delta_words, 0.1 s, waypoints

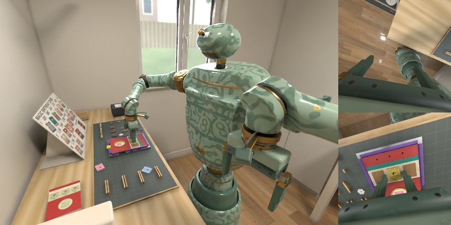R -204 504 812, 0 100 0, 39 0 -92, 40. L 186 305 288, 1 100 1, -55 0 83, 110. Base. Camera 555, 0 39 92, 100 -1 0

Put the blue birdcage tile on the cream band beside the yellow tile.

R right 0 tipaway 0 L right 0 tipaway 0 B500500500
